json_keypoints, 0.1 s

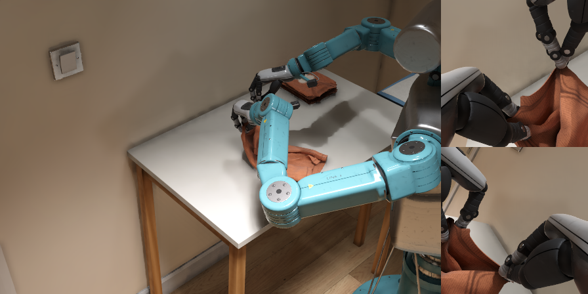R 604 -52 153, 28 25 -93, 89 29 34, 0, tips 12 46 123, 21 45 124, 1 52 126. L 603 51 127, 18 -26 -95, -92 30 -26, 0, tips 15 -37 125, 22 -51 126, 5 -50 125. Base. Camera 59 1313 1097, 35 -71 -60, -90 -44 0
{"right": {"points": [570.8, -82.0, 264.0, 595.1, -54.7, 149.2, 612.9, -48.9, 156.1], "thumb": [12.4, 46.5, 123.4], "index": [21.2, 45.0, 123.8], "middle": [1.4, 51.9, 125.7]}, "left": {"points": [581.3, 82.3, 240.5, 593.9, 53.7, 124.2, 612.3, 47.8, 129.4], "thumb": [15.2, -37.4, 125.3], "index": [21.6, -50.7, 125.8], "middle": [4.7, -49.6, 124.6]}, "base": [0.0, 0.0, 0.000]}

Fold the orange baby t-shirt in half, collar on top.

{"right": {"points": [570.6, -81.8, 264.1, 594.9, -54.5, 149.4, 612.8, -48.8, 156.2], "thumb": [20.5, 82.2, 102.3], "index": [17.5, 22.9, 110.9], "middle": [5.5, 36.8, 117.5]}, "left": {"points": [568.9, 83.7, 243.5, 587.8, 55.3, 128.0, 605.8, 49.4, 134.2], "thumb": [21.0, -79.6, 102.2], "index": [17.6, -22.5, 110.8], "middle": [5.0, -37.8, 117.6]}, "base": [0.0, 0.1, 0.000]}
